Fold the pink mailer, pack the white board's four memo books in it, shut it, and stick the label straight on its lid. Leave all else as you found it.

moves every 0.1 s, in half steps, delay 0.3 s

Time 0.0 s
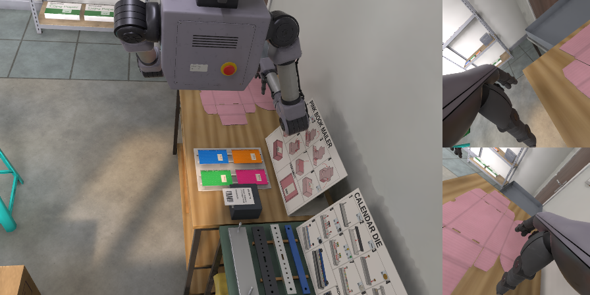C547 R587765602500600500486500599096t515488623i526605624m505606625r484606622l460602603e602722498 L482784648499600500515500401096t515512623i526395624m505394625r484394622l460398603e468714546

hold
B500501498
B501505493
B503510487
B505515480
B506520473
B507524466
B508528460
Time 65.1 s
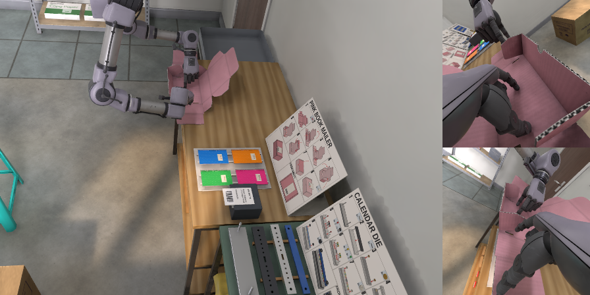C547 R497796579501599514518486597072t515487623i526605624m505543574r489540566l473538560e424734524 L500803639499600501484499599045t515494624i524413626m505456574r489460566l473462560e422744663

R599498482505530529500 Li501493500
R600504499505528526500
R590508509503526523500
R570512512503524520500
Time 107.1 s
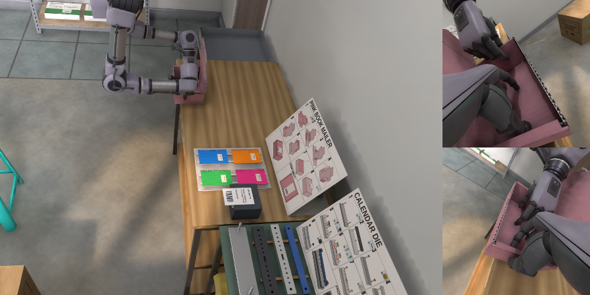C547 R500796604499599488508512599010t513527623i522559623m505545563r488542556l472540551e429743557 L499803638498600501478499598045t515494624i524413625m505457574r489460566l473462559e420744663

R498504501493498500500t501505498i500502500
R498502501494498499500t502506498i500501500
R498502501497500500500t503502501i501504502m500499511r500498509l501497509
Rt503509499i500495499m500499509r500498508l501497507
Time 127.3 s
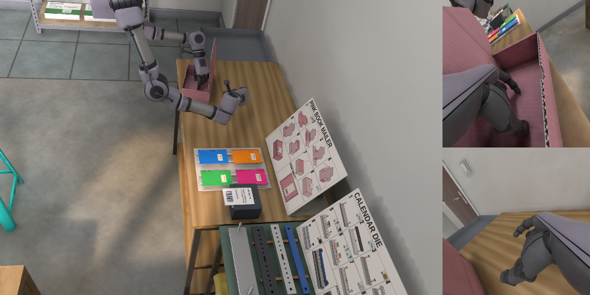C547 R557776597469557576593500537049t515502625i524589626m505544574r489540566l473538559e472737541 L515803638500600500459500591036t513491624i523424625m505457574r489460566l473462560e430743663

Lt506497500i501483500
Lt504499500i502481500
Lt502501501i502478500
Li502480499
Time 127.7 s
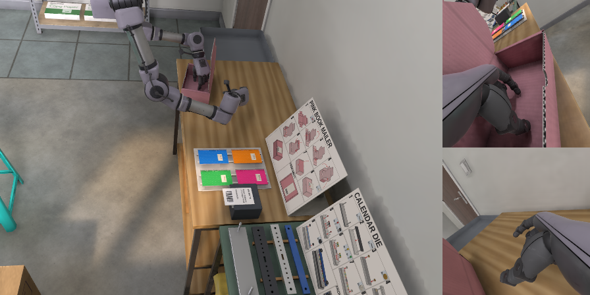C547 R557776597469557576593500537049t515502625i524589626m505544574r489540566l473538559e472737541 L515803638500600500453500589035t516491624i523425625m505457574r489460566l473462560e429743662

Lt501502501i502481499
R494502495500502500500 L490516497t501502500i500495499
R481502492500510500500 L488504501i499508501
R469500486500516500500 L488492501496504498500t501500500i499511501
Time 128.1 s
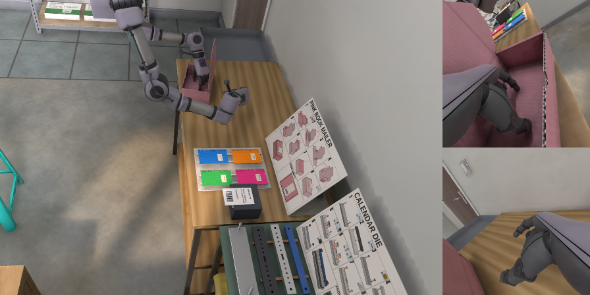C547 R557776597469557576593500537049t515502625i524589626m505544574r489540566l473538559e472737541 L515803637500600500453499588047t517493625i525404625m505457574r489460566l473462560e429743661

R467500483500516500500 L492490503496510498500t500501500i499511501
R469498483500516500500 L500490507499518498500t498501500
R472498483500516500500 L503494513500528500500i500501500
R469500483500516500500 L500496520500540500500
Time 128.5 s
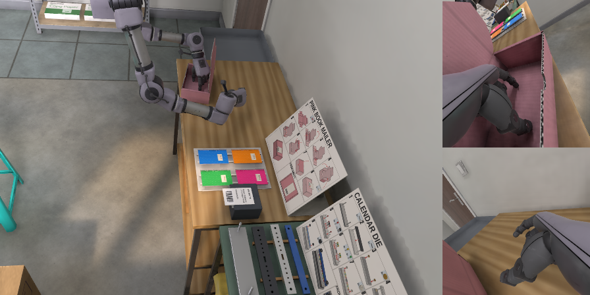C547 R553776595476557578595500530049t515502625i524589626m505544574r489540566l473538559e463739537 L513803637499600500455500589045t518493625i524410626m505457574r489460566l473462560e428743662

R469502483501516502500 L498500524500550500500t499500500
R473500485503514500500 L500500523501548502500
R486500491502508499500 L501500514501530502500
hold
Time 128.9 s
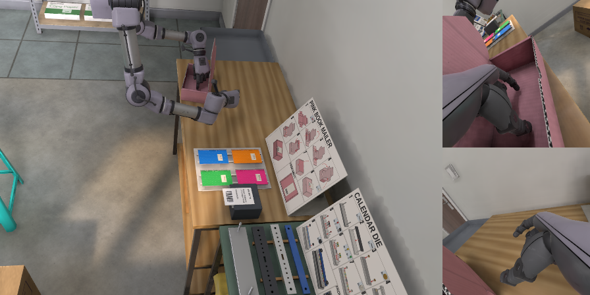C547 R547776591484558580598500519049t515502625i524589626m505544574r489540566l473538559e454739533 L514801640500600500474500597044t516494625i524413626m505457574r489460566l473462560e433743665

L500500500
hold
hold
hold
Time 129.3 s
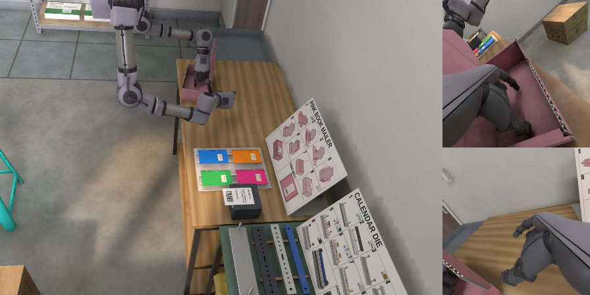C547 R544776589490557582599500512049t515502625i524589626m505544574r489540566l473538559e448739531 L514801643500600501497499600044t515494625i524413626m505457574r489460566l473462560e439742668

R502500499
L502500499
hold
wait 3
R501502502 B500501498
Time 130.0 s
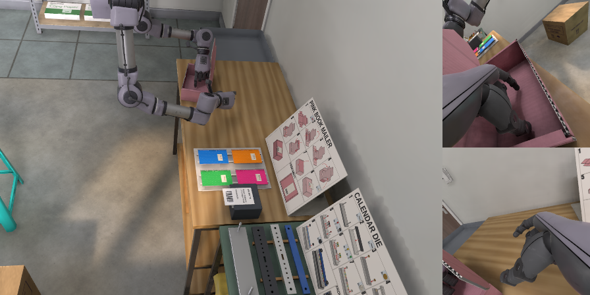C547 R544776589490557582599500513049t515502625i524589626m505544574r489540566l473538559e448739531 L514801643499600501497499600044t515494625i524413626m505457574r489460566l473462560e439742668

R503502500 L499500498500498500500 B500503496
R504500502500498500500 L497500500500496500500 B500505494
R505500504500496500500 L497502500500496500500 B500507492
R507500502500496500500 L499500498500496500500 B500509489
R510500503500494500500 L499500496500494500500 B501510487
R510500503500494500500 L498500497500494500500 B501511485
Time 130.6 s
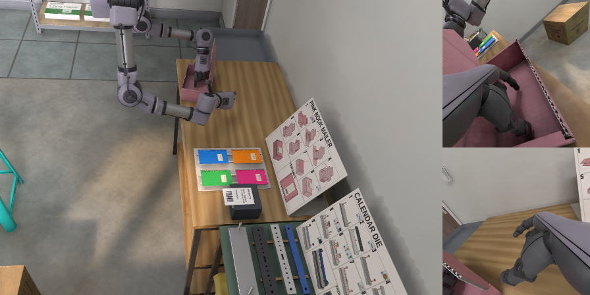C547 R544776589490557582599500512049t515502625i524589626m505544574r489540566l473538559e448739532 L513801643499600501496499600044t515494625i524413626m505457574r489460566l473462560e439742669

R510498503500494500500 L496500495500494500500 B501513484
R510500503500492500500 L495500496500494500500 B500514483
R511502504500492500500 L495502496500492500500 B500515481
R512500503500492500500 L496500495499492498500 B501515480
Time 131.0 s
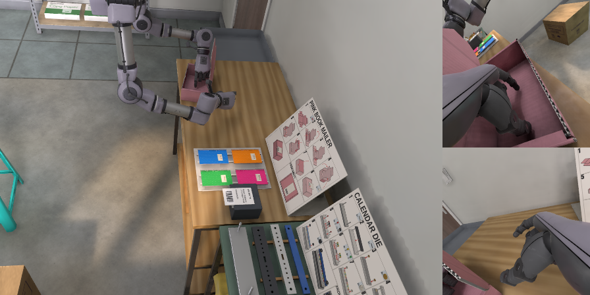C547 R545776589490557582599500512049t515502625i524589626m505544574r489540566l473538559e448739536 L514801643499600501496499600044t515494625i524413626m505457574r489460566l473462560e439743672

R511500504498492501500 L498500494499492498500 B501515480
R514500505498492501500 L497500492500492500500 B501516480
R514500505500492500500 L495500494500492500500 B501517479
R514500505500492500500 L495500496500492500500 B501516479
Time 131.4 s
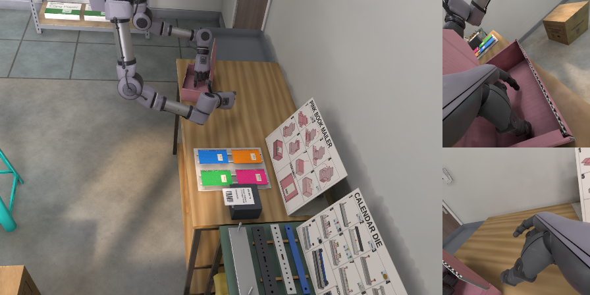C547 R544776589490557581599500513049t515502625i524589626m505544574r489540566l473538559e447739543 L514801643500600501496499600044t515494625i524413626m505457574r489460566l473462560e439743678

R511500504500492500500 L496500495500492500500 B500515480
R511500501499492498500 L497500492500492500500 B500515481
R510502503500492500500 L496500495500492500500 B501514483
R511500504500494500500 L498500497500492500500 B501513484
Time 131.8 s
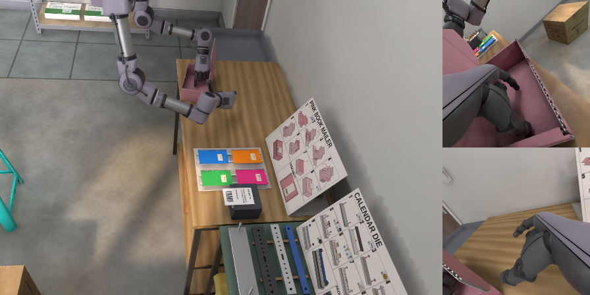C547 R545776589490557582599500512049t515502625i524589626m505544574r489540566l473538559e448738550 L514801643500600501497499600044t515494625i524413626m505457574r489460566l473462560e440743683

R511498501500494500500 L498500494500494500500 B501512485
R506500501500494500500 L496500495500496500500 B500510487
R506500501500496500500 L498500497500496500500 B500509488
R506500501500496500500 L499500498500496500500 B500507490
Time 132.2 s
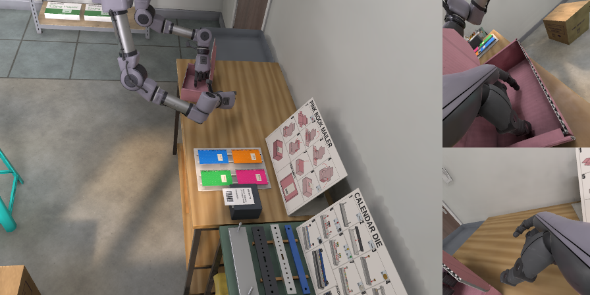C547 R545776590490557582599500512049t515502625i524589626m505544574r489540566l473538559e448738554 L514801643500600501496499600044t515494625i524413626m505457574r489460566l473462560e441743686

R506500501 L499500498 B500505493
L499500498500498500500 B500504496
R500500500 L499500498 B500502498
hold
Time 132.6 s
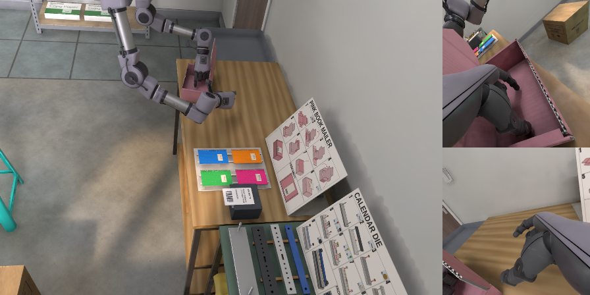C547 R544776590490557582599500513049t515502625i524589626m505544574r489540566l473538559e449737558 L514801643500600501496499600044t515494625i524413626m505457574r489460566l473462560e441743688

hold
hold
hold
hold
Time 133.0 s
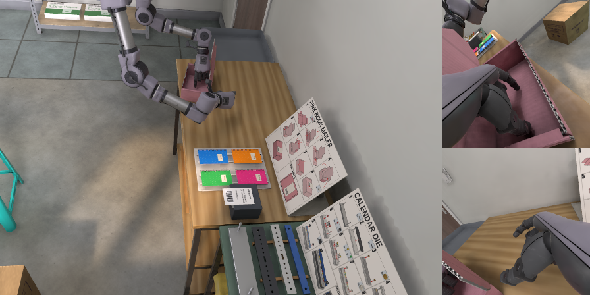C547 R544776589490557582599500512049t515502625i524589626m505544574r489540566l473538559e449737558 L514801643500600501496499600044t515494625i524413626m505457574r489460566l473462560e441743689

hold
R500500513 L500506500
R498500527 L500512500500502500500
R496502531 L500514500
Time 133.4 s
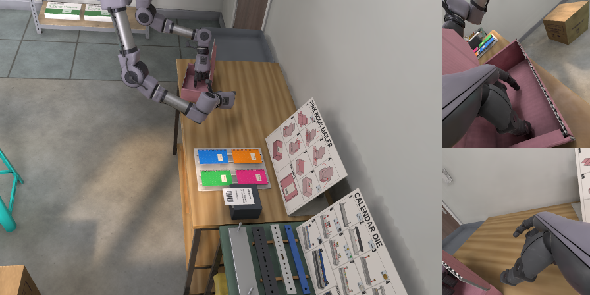C547 R544776590490557582599500512049t515502625i524589626m505544574r489540566l473538559e449737558 L514801643500600501496499600044t515494625i524413626m505457574r489460566l473462560e441743689

R492502526 L502514499
R490500520 L502516499500502500500
R488500514 L501520502
R482500509
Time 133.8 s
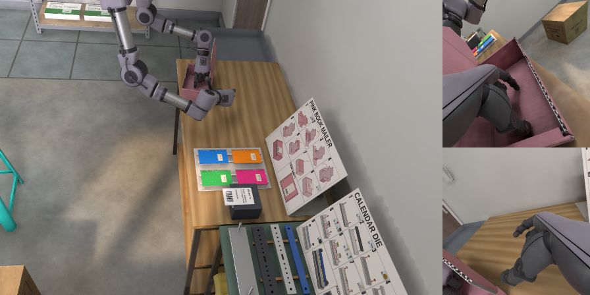C547 R544776595490557582599500512049t515502625i524589626m505544574r489540566l473538559e448738561 L514803643500600501497499600044t515494625i524413626m505457574r489460566l473462560e442743689

R476500505 L500520503i500498500
R472500503 Lt498499499
R471500505 Li500497500
R472500509
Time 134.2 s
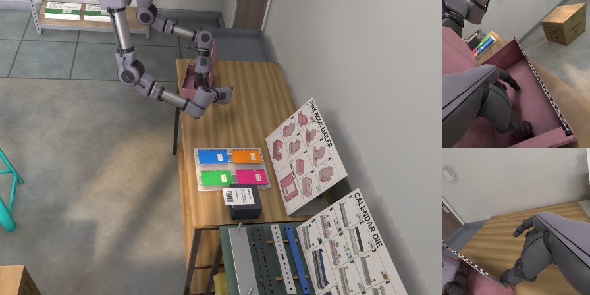C547 R540776598490557582599500512049t515503625i524589626m505544574r489540566l473538559e444739563 L514803643499600500498500600045t516495625i524414625m505457574r489460566l473462560e443743689

R474500515 Li500497501
R479500521
R481500525500500500500t503495500 Lt497498501i500496501
R488500517t503495500
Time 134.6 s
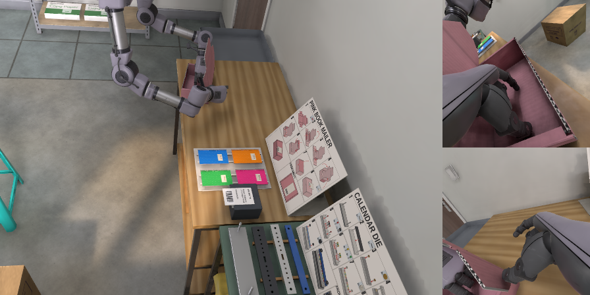C547 R534776599490557581599500512045t513507625i524589626m505544574r489540566l473538559e437740563 L514803643499600500499500600045t516496624i524414625m505457574r489460566l473462560e443743689

R494500509t504494500 Lt497498501
Rt504494499 Lt497498500i501495500
hold
Lt496498500
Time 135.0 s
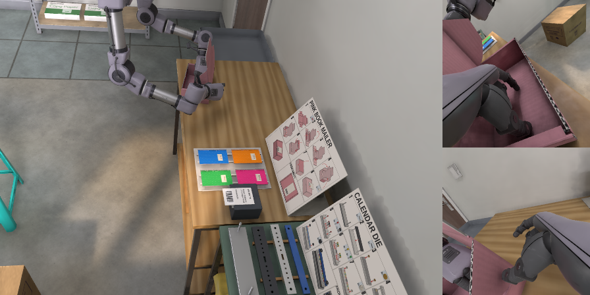C547 R532776603490557581599500512046t514506625i524589626m505544574r489540566l473538559e434741564 L514803643499600500498500600044t516495624i524414626m505457574r489460566l473462560e443743689

hold
Rt502497500
Li501494500
R498500507
R498500514t501500500i500501500
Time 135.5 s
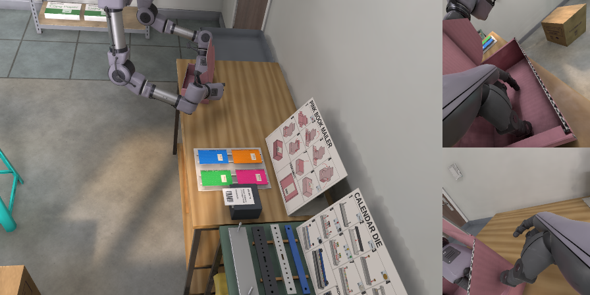C547 R532776603490557581599500512050t516502624i524589626m505544574r489540566l473538559e434741564 L514803643499600500498500600044t516495624i524414626m505457574r489460566l473462560e443743689

R499500518t500506501i500496500m500500499r500500499l500500499 Lt495498500
R499500518500500500500t500512501i499491500m500500497r500500497l500500498
R500500520t501520500i499483499l500500497
R501500517t501522498i499482498m500500497r500500497 Li501493499
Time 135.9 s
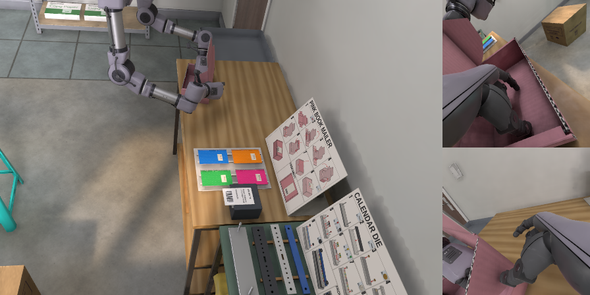C547 R531776605490557581599500513049t515502624i524589626m505544574r489540566l473538559e434741566 L514803643499600500498500600044t516494625i524414626m505457574r489460566l473462560e443743689

R501500517t500499500i500504500m500499500r500500499l500500499
R502500519t500494500i501509501m500500503r500500503l500500503 L500520500503500498500
R502500519t500491500m500500504
R501500517t501498500i500499500 L498520501t496498499
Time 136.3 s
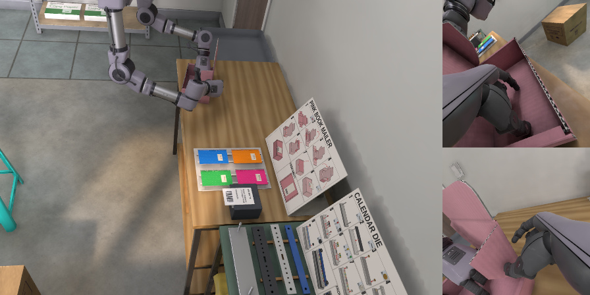C547 R531776609490557581599500513025t515518624i523573625m505543571r489540562l473538556e434742569 L514803643499600500498500600044t515494624i524413625m505457574r489460566l473462560e443743689

R501500514t502501500
R504500512
R504500509t502501500i500496500
R504498509t502507500i500494499m500500499l500500499 Lt498498500
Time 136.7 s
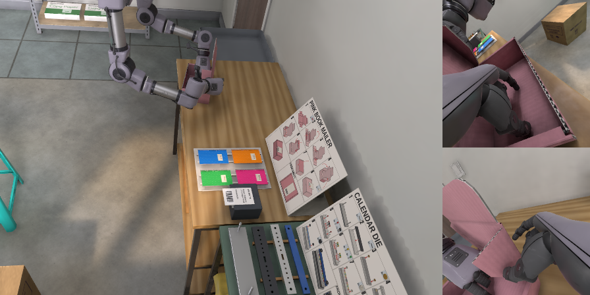C547 R531776613490557581599500513037t513510624i523580626m505543574r489540566l473538560e434742571 L514803643499600500498500600044t514494624i524413625m505457574r489460566l473462560e443743689

R505500506t501509500i499493499m500500498r500500498l500500498
R504500505t501510500i499494499m500500497 Li501493501
Rt501509499i500495499r500500498l500500498 Lt499497501
Rt501509499i500494499m500500498r500501498
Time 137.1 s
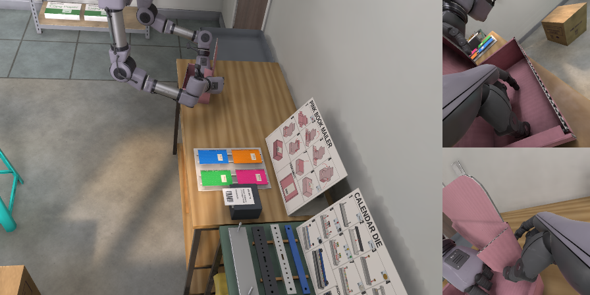C547 R532776614490557581599500513030t514513624i523573625m505543573r489540565l473538559e434743573 L514804643499600500498500600044t514494623i524413625m505457574r489460566l473462560e443743689

Rt501510499i499494499m500500498r500501498l500501498 Lt500497501
Rt501510499i499493499m500500497r500501498 Lt501498500
Rt501511499i499493499r500500498
R502500499t500499501i501507502m500500501r500499501l500500501
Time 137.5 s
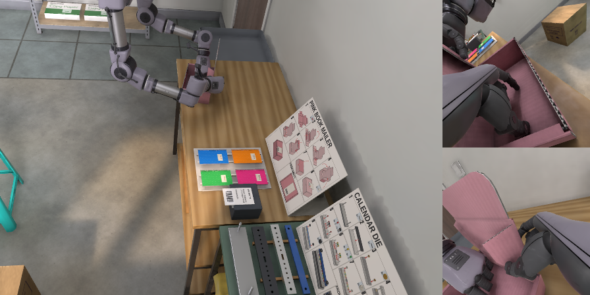C547 R532776615490557581599500513019t515521624i522566624m505544570r489541563l473538556e434743573 L514803643499600500498500600043t513493624i524413626m505457574r489460566l473462560e443743690

Ri501507502m500500506r500499505l500499504
Rt500499501 Lt502499500i501494499
R499500498t500501500m500500503
Ri500497501
